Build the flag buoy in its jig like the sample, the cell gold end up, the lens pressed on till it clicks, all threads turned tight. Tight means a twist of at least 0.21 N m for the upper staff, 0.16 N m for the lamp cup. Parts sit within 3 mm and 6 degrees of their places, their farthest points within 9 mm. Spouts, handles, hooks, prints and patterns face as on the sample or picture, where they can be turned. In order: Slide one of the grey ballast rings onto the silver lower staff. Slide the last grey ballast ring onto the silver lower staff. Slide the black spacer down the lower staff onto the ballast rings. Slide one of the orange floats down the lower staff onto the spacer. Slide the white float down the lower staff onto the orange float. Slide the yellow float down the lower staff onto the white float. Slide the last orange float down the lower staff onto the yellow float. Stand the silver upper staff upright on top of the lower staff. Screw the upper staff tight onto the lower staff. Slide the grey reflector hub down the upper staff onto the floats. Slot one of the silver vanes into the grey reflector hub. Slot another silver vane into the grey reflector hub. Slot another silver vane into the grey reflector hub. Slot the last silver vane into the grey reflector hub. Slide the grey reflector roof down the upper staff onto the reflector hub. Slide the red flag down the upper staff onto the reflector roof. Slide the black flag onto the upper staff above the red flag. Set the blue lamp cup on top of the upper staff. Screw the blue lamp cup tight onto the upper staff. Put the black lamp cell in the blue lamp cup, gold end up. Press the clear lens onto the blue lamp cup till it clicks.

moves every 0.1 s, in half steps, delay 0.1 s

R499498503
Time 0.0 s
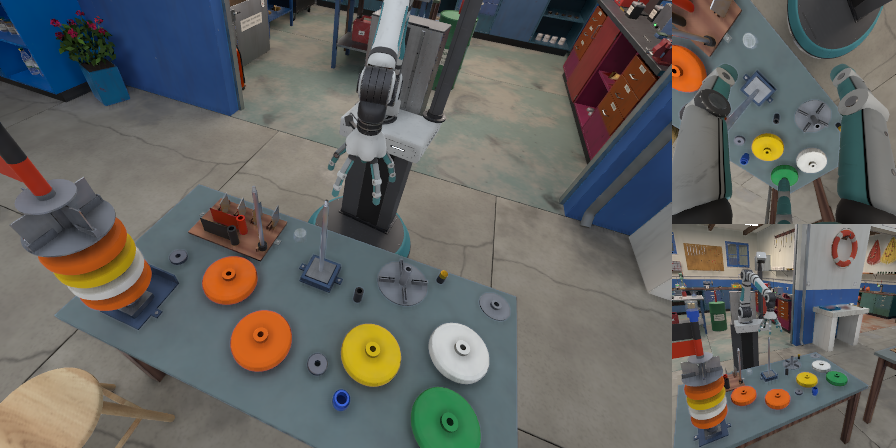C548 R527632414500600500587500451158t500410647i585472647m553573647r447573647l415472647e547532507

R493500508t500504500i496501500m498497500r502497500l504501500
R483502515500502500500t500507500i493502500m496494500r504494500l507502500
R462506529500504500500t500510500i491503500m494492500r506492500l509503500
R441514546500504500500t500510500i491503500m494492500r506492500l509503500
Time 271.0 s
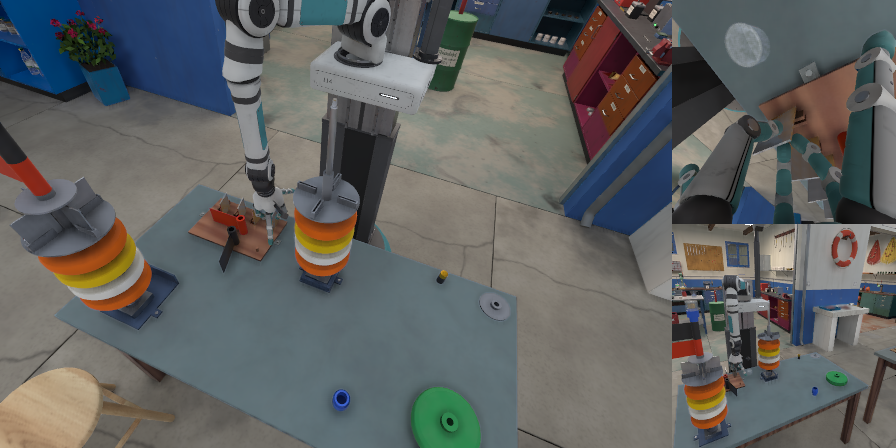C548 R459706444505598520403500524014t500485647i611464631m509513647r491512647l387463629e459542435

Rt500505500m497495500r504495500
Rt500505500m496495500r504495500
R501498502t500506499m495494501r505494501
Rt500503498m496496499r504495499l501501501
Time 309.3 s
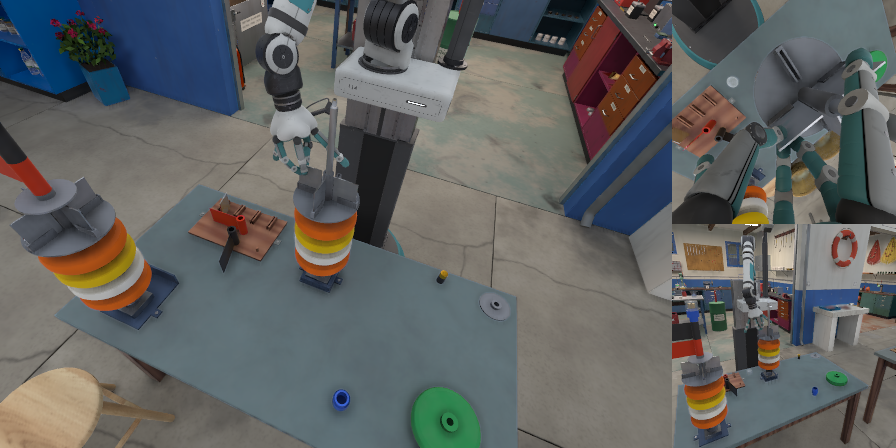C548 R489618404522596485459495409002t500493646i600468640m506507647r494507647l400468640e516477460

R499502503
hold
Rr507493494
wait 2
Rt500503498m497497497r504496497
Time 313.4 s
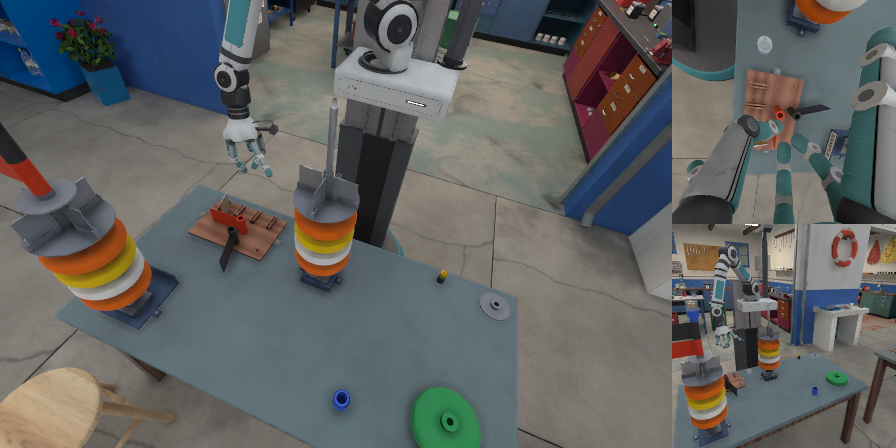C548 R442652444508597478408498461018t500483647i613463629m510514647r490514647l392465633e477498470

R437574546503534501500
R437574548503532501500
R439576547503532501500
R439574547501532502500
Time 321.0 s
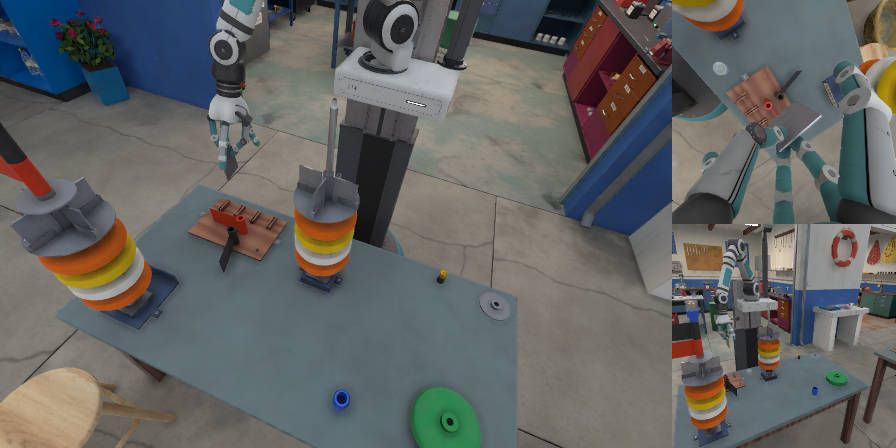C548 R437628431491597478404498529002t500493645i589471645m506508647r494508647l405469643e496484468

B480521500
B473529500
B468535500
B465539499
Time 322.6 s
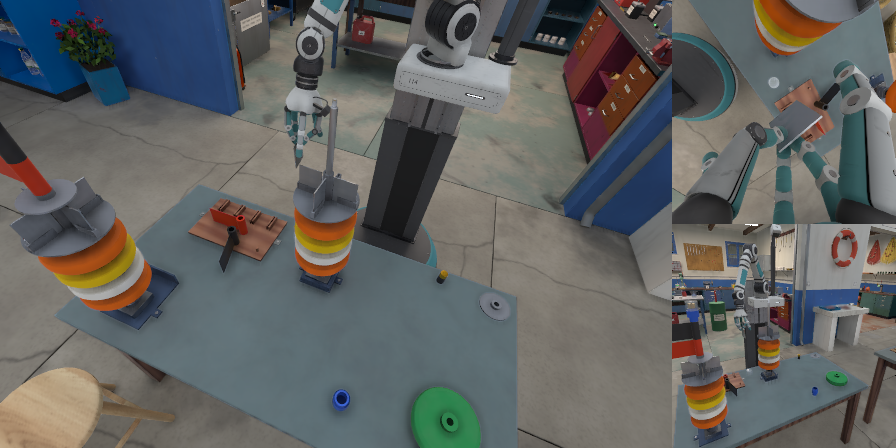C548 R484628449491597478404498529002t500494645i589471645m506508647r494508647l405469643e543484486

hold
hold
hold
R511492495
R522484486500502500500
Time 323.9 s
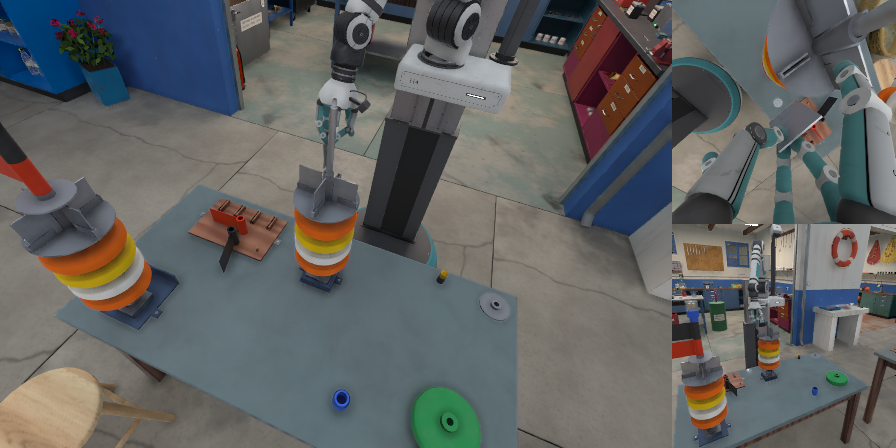C548 R509612429487597478407496537002t500494645i589471645m506508647r494508647l405469643e566474486

R515484433498504501500
R502492447497504499500
R497498467
R497498482
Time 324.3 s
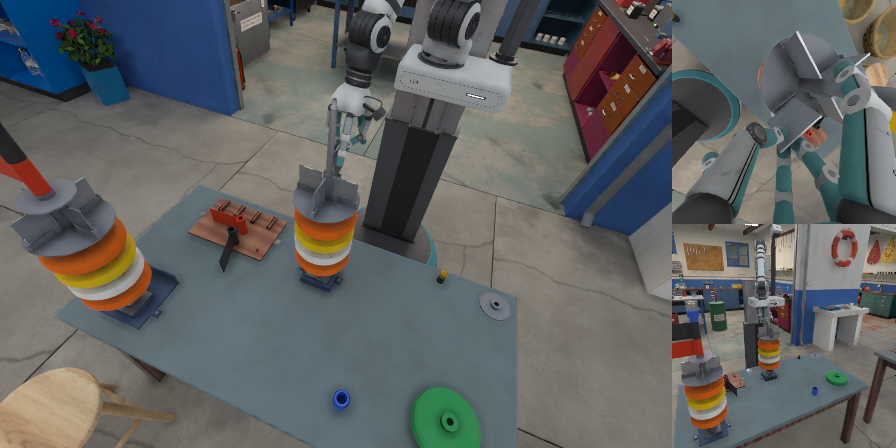C548 R512610416486596478409496540002t500494645i589471645m506508648r494508648l405469643e567475483

R499496492m494493494r506492494
hold
hold
R499500503
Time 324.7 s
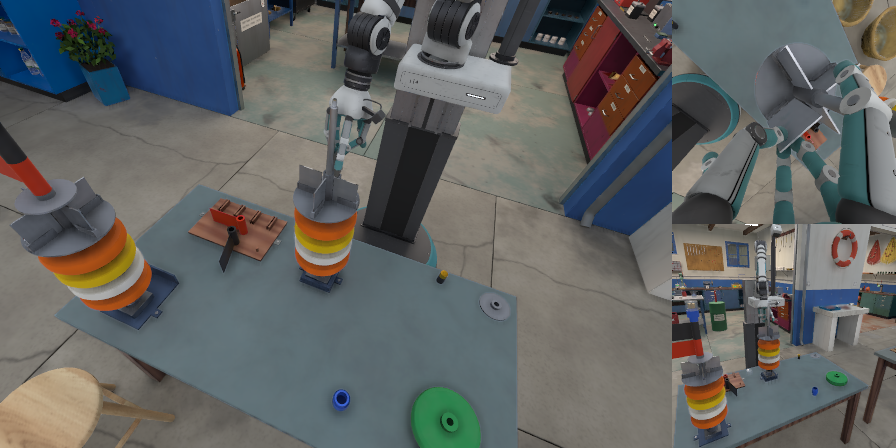C548 R511609413486596477409496540002t500494645i589471645m506508647r494508647l405469643e566475481

hold
hold
Rm495493495r507493494
hold
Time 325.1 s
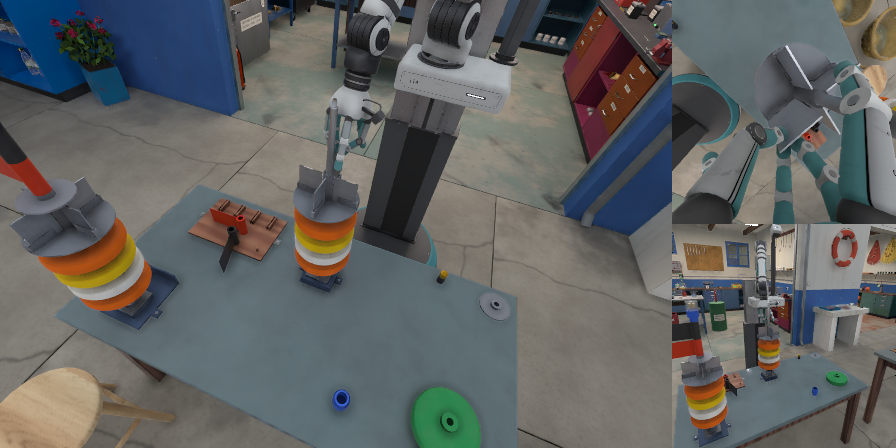C548 R511610413486596477409496540002t500494645i589471645m506508647r494508647l405469643e566476481

hold
R501500502501502502500
R501502502500502504500
R502504499500502506500
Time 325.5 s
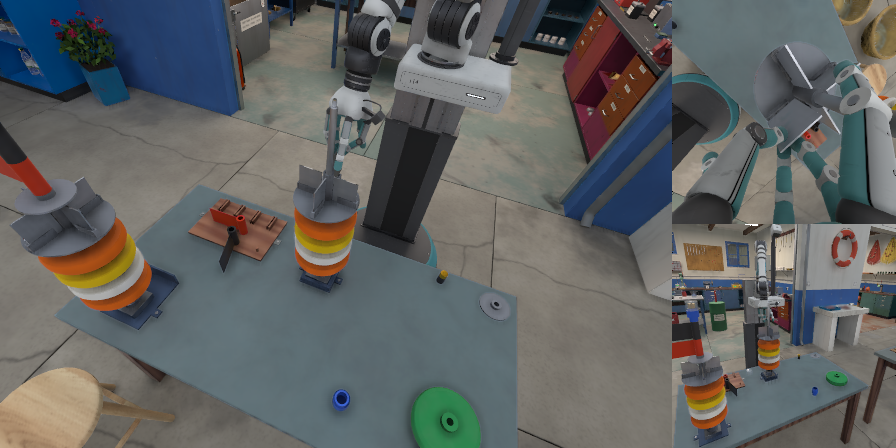C548 R511610413485596478409495541002t500494645i589471645m506508647r494508647l405469643e566476481

R502502499502500506500m495493496r508493494
R502504499502500506500
R500504500502502506500
R500504500502502506500
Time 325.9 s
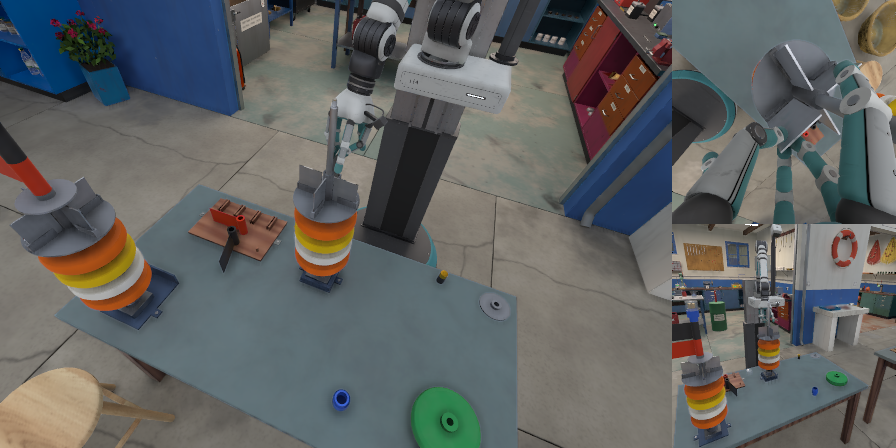C548 R511611413481596479410491542002t500494645i589471645m507508647r494508647l405469643e566476480

R500502500500502506500
R502504499500502506500
R502504499
R501508502502500504500
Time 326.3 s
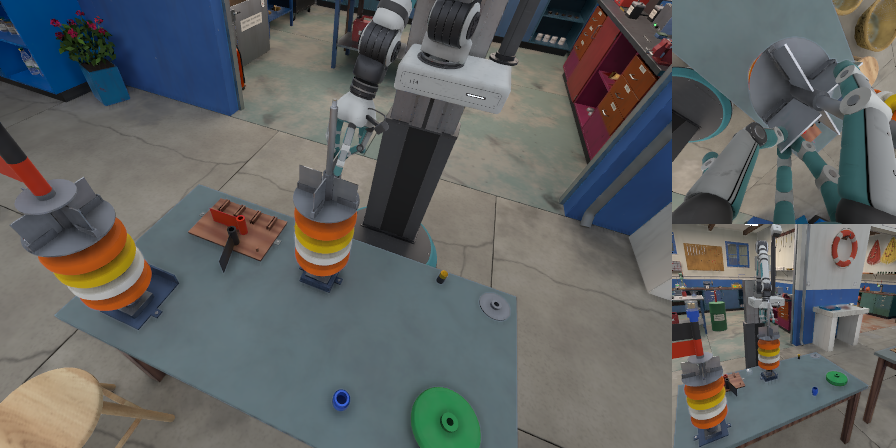C548 R512612412476595481411487543002t500494645i589471645m507508647r494508647l405469643e567476479

R499510503t500507496r509493494
R501512502
R501512502
R499514503m493492494r505492495
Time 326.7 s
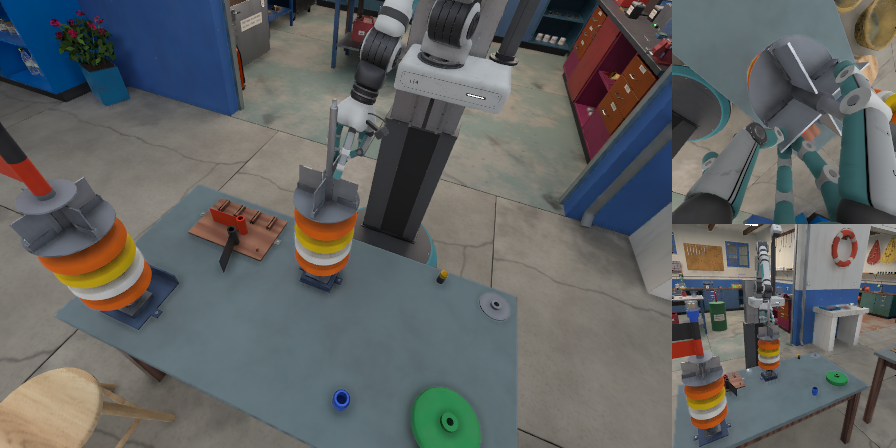C548 R511615412475595481411485543002t500494645i589471645m507508648r495509647l405469643e566477477

R499514503t500508495
R499510503
R502508504m494493495
R502506504
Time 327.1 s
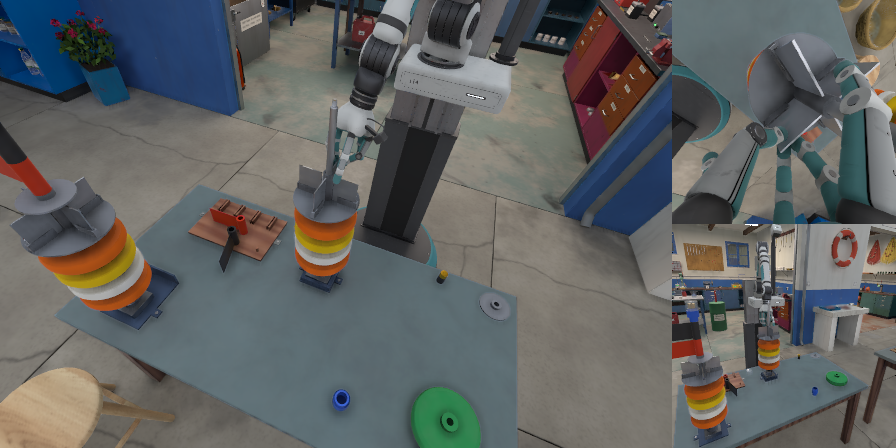C548 R511618412475595481411485542002t500494645i589471645m506508647r494508647l405469643e564478475

Rm494492495
hold
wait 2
R499500503t500504498m497496497r503496497l497499498
R499500503500502500500t500501500m500500499r501500500l499500500
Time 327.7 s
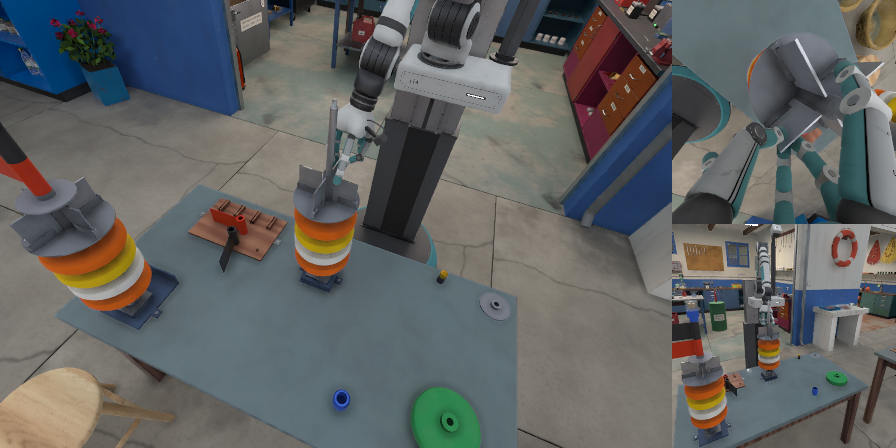C548 R511618412475595481411485543002t500494645i589471645m506508647r494508647l405469643e564478474

Rt500499500m500501500r500501500
R501498502500500500500
Rt500499499m500500499r499500499
R501496502t500498499i502500499m501501499r499501499
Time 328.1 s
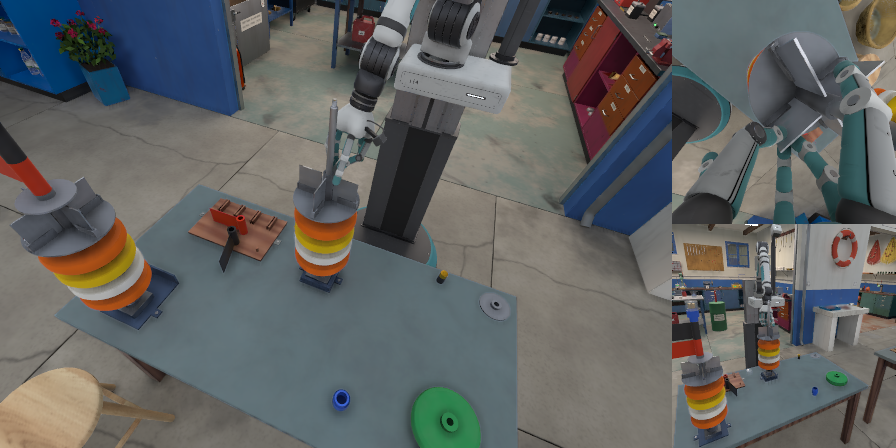C548 R511619412475595481411485543005t500492645i589471645m507510648r493510648l405470643e564479474

R499486503t500494500i506498497m503504499r498503499l496498497
R500474504t500492501i513496493r497504500l490496493
R500462504t500494502i513496492l488496491
R501458502i513496491r499502500l489496491
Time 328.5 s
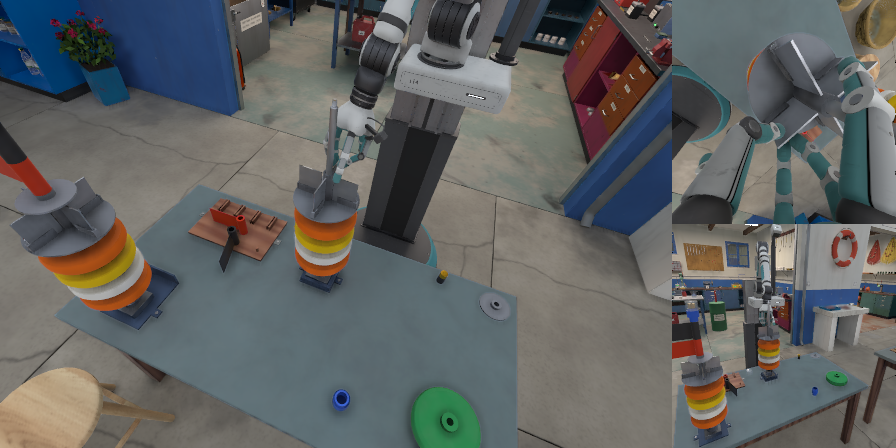C548 R511615412475595481411485543015t500485645i598468641m510513647r491513647l398467639e566477477

R501464502t500499501i512496491l492498493
R501478502t500499500i509497493l493498494
R499488503l494498494
R498494501i502499498l496499496
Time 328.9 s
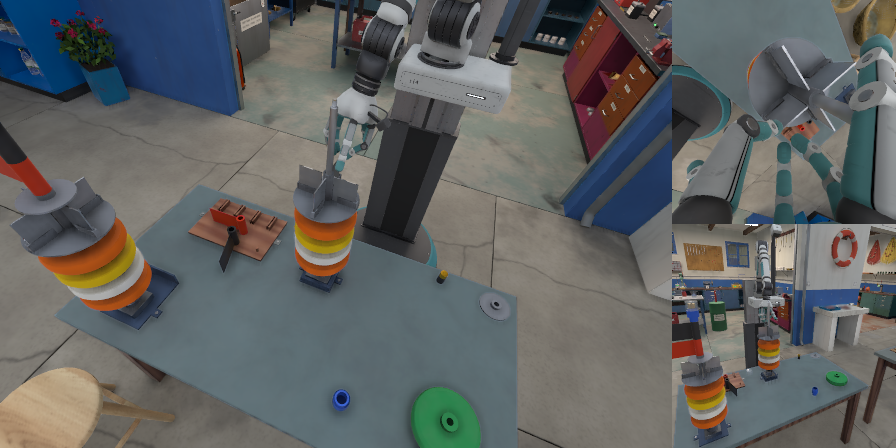C548 R512609412475595481411485543017t500484647i611464631m510513647r490514647l391465633e568475480

Rl497499497
Rl498499498
hold
Rl497499497
R503498503t500498500m501502500r499502500
R513498501500498500500t500494500m503505500r497504500
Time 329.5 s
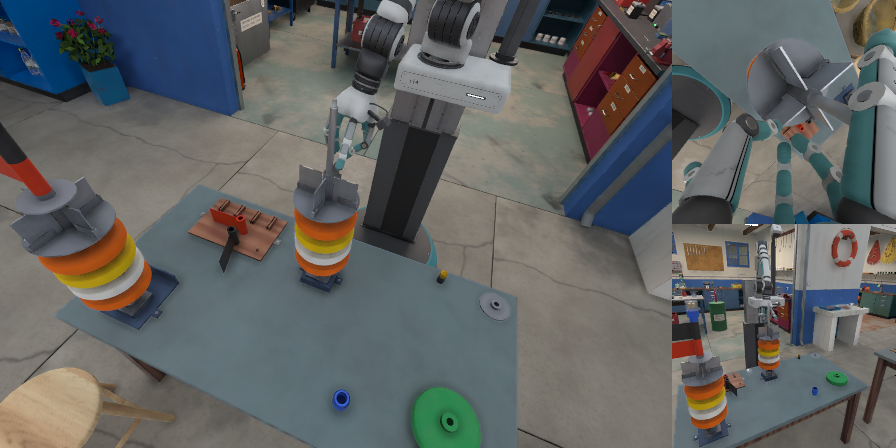C548 R511609412475595481411485543018t500483646i612463630m510514647r490514647l389464631e568475480

R529500497502494499500t500491500m505507500r495507500
R554506490502488499500t500490500m506509500r493509500
R579512487503484497500t500490500m507509500r493509500
R592522481503480497500t500489500m507510500r493510500
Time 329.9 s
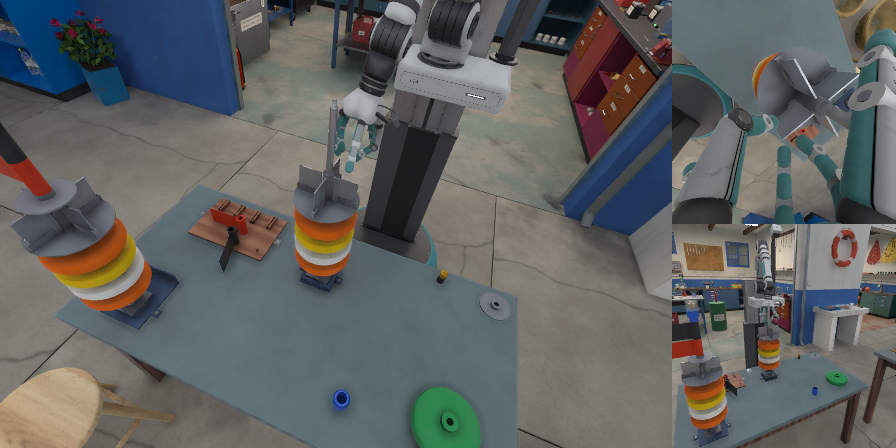C548 R518609410476595481409485539034t500474646i612463630m515520646r486520646l389464631e570475480

R595534478503478497500t500489500m507510500r493510500
R594546476505478496500t500489500m507510500r493510500
R591552475505478496500t500489500m507509500r493509500
R590556476504478494500
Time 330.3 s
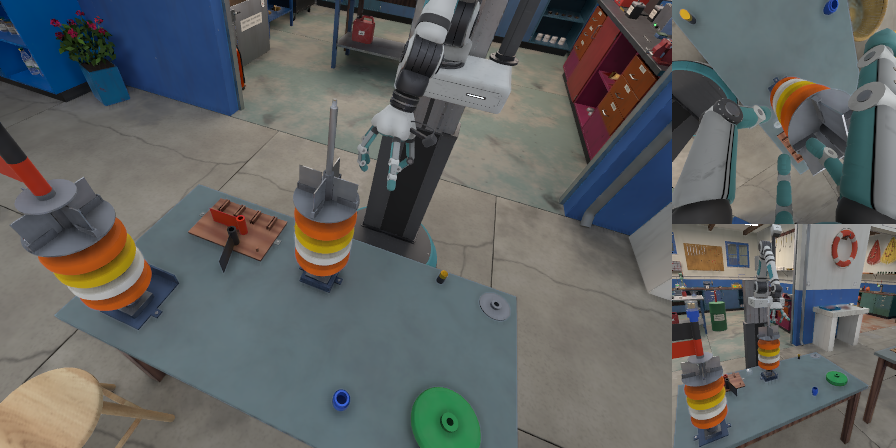C548 R538616405481596481404486524062t500460646i612463630m523532646r477532646l389464631e574476475

R588556477502478495500
R588556477503478497500
R588556477505478496500
R587556475505478496500
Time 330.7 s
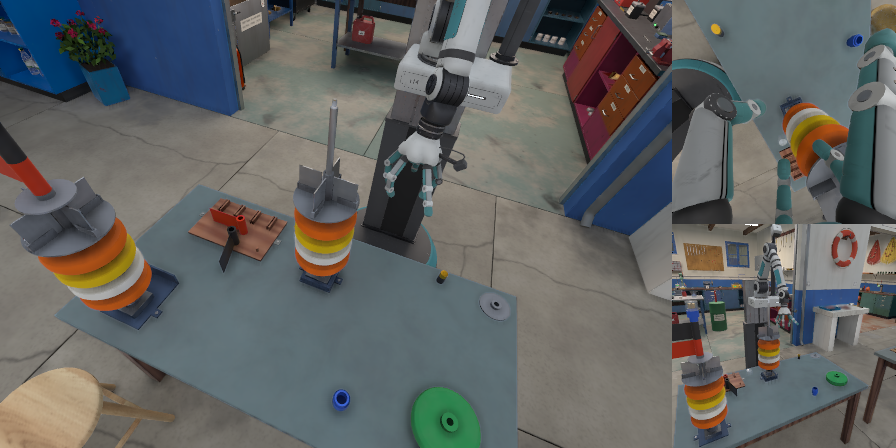C548 R557629400486597482401488508077t500453646i612463630m528537647r473537646l389464631e577481463

R586556477503478497500
R586558477503478497500
R586558477506478498500
R584560478506478498500
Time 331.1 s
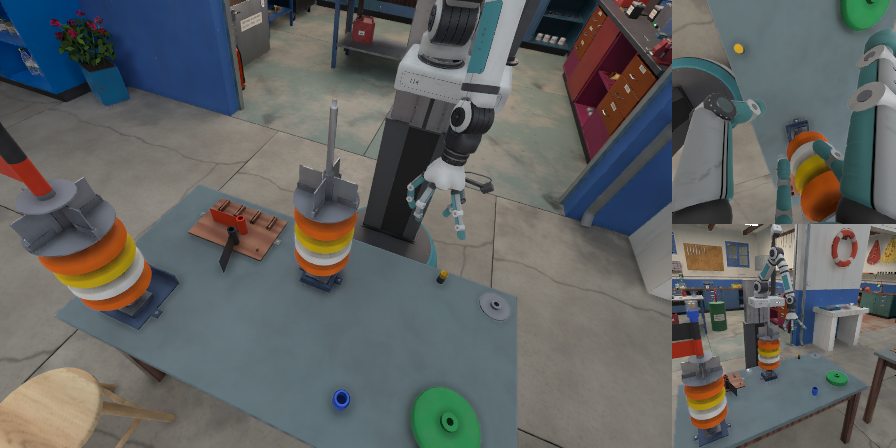C548 R576641394491598483401489492078t500453646i612463630m528538647r473538646l389464631e584489451

R585562480504478498500
R584562483503480497500
R582562483503480497500
R581564486504478498500
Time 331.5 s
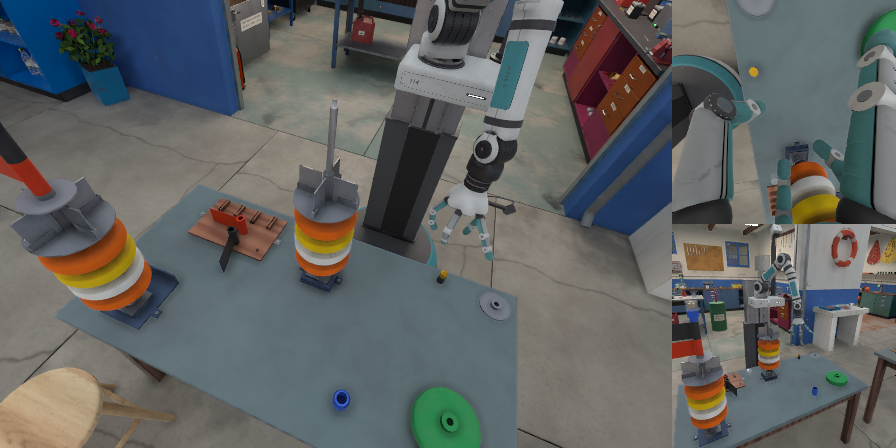C548 R594655389494599486403491476078t500453646i612463630m528538647r473538646l389464631e594500440

R582566488506478498500
R582568488506478498500
R582568488504478498500
R580568489504478500500
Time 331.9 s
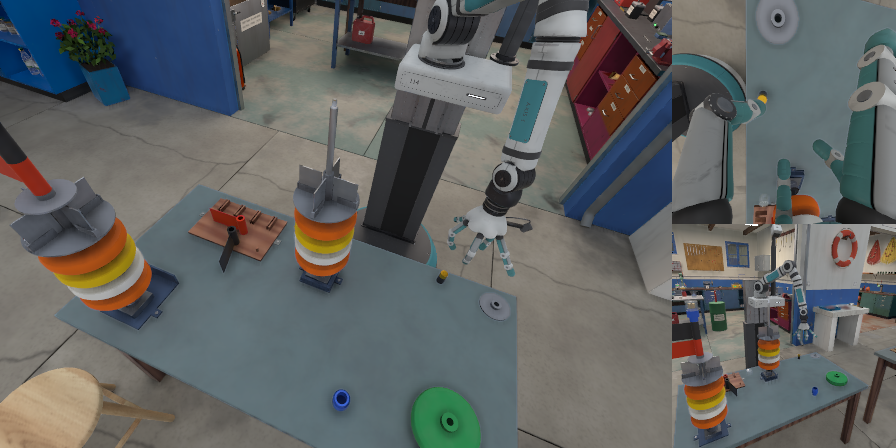C548 R612669386497599490409493460078t500453646i612463630m528538647r473538646l389464631e605513431

R580568489504478500500
R580570490504480498500
R580568490504480498500
R580568489504478500500
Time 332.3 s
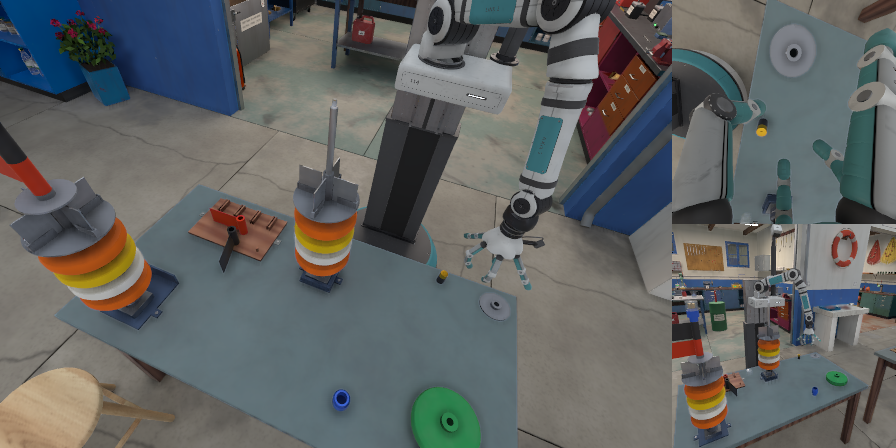C548 R630685383497600493416494446078t500453646i612463630m528538647r473538646l389464631e616529427

R580566489504478500500
R574562491503480501500
R565556490502484499500
R549542493502486499500
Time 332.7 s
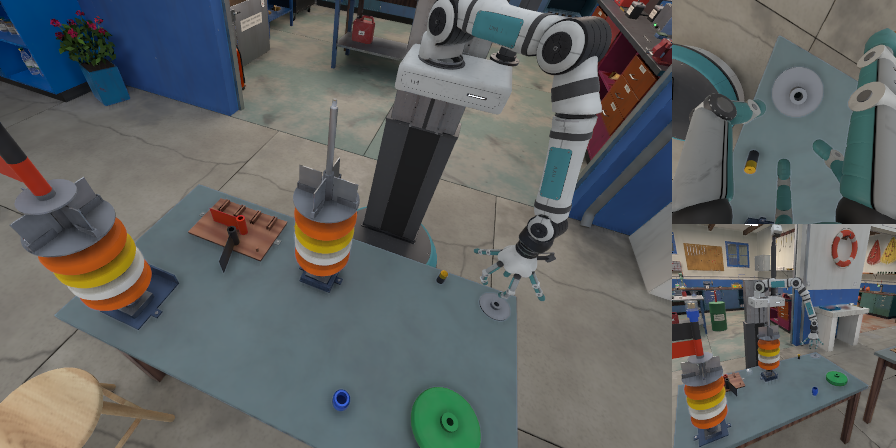C548 R646699380497600496425495434078t500453646i612463630m528538647r473538646l389464631e626547427

R535530496502490499500
R521516498
R511508500500498500500
hold
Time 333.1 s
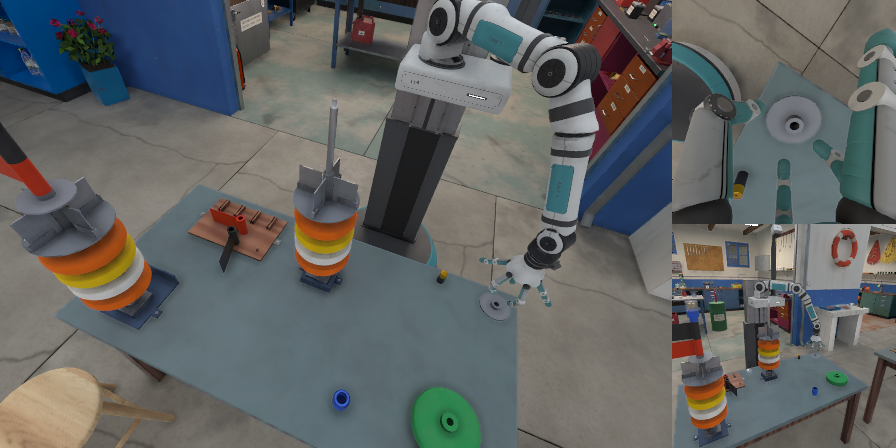C548 R655707379497600498430496428078t500453646i612463630m528538647r473538646l389464631e630558428

R501500502
hold
hold
hold
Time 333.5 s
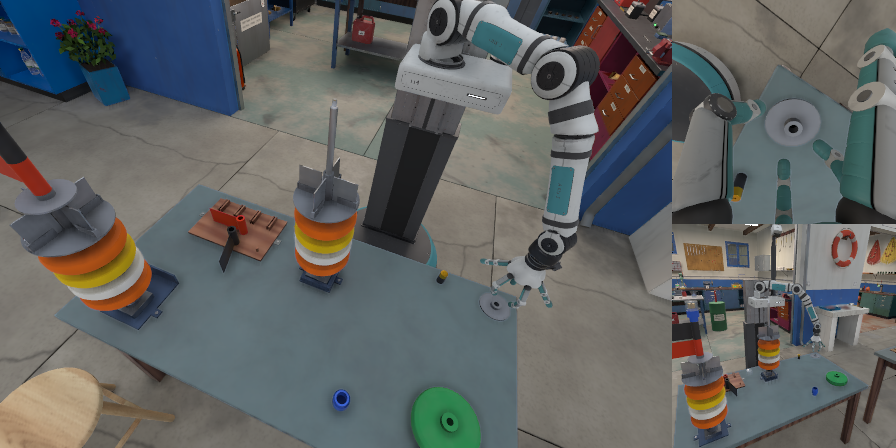C548 R656707379497600498431496428078t500453646i612463630m528538647r473538646l389464631e630559429

hold
R499496503
hold
R497496503
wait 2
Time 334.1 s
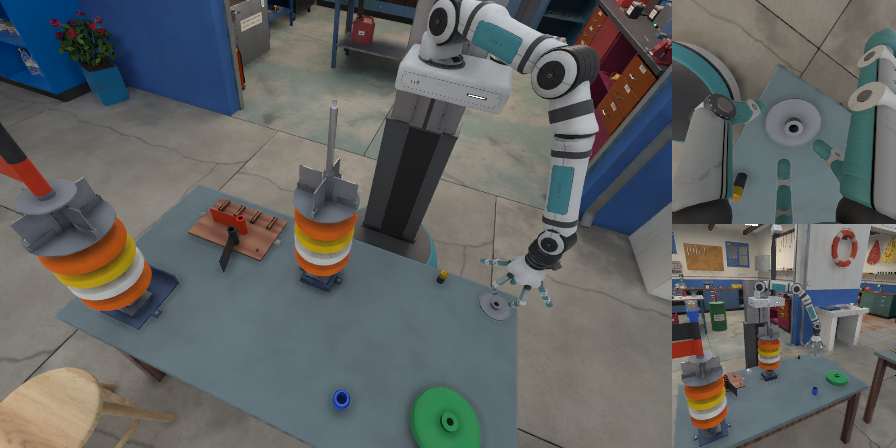C548 R655707379497600498431496428078t500453646i612463630m528538647r473538646l389464631e630558428

hold
R502510504499498498500
R502524506
R502534506
R503536503
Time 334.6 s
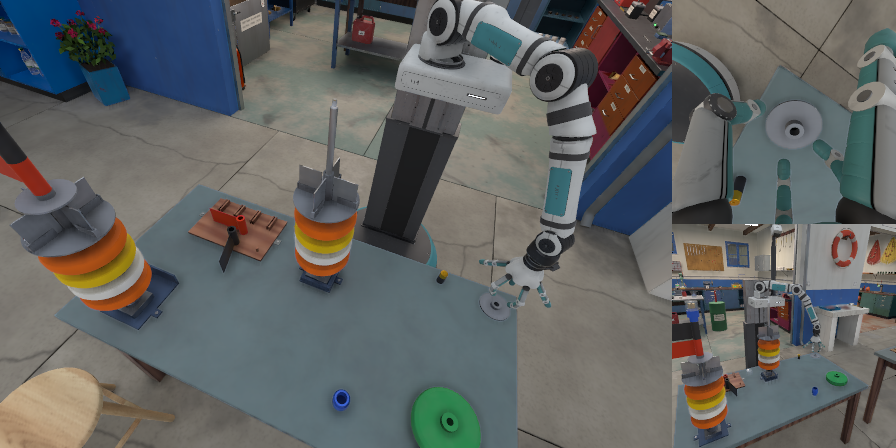C548 R656710379498600498431497427078t500453646i612463630m528538647r473538646l389464631e630561429

R502536504
R499534503
R499526503
R499516503t500501500m499499500r501499500
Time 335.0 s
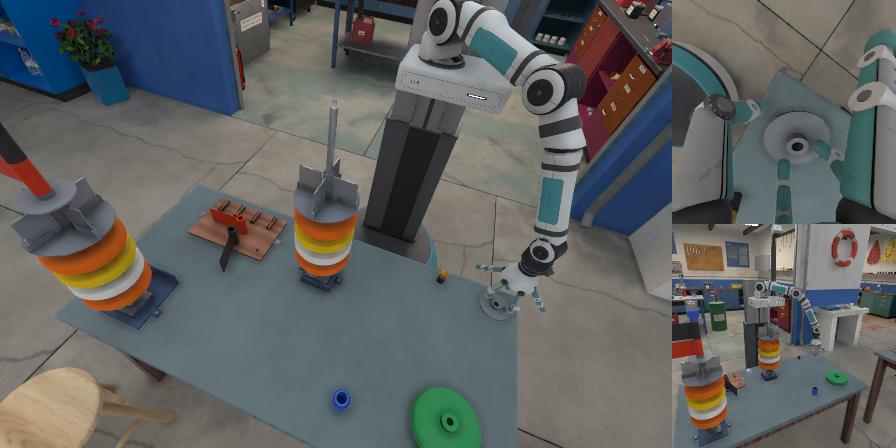C548 R656718379498600498431497427078t500453646i612463630m528538647r473538646l389464631e630569429

R499508503t500505500m497496500r503496500
Rt500508500m495493500r505493500
R498500501t500510500m494492500r506492500
Rt500501500m499499500r501499500l499499499
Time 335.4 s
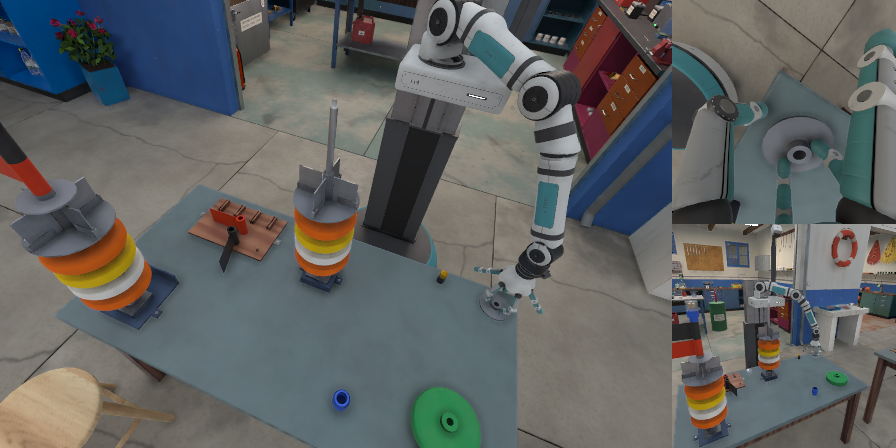C548 R656721380498600498431497427069t500458646i612463630m525534647r475534646l389464631e630572430

R499498503t500504499i498501502m497497499r502497499l501500501
Rt500504499i496502504m497497499r502497499l503501503
Ri495502505l505502504
Ri495502504l505502504
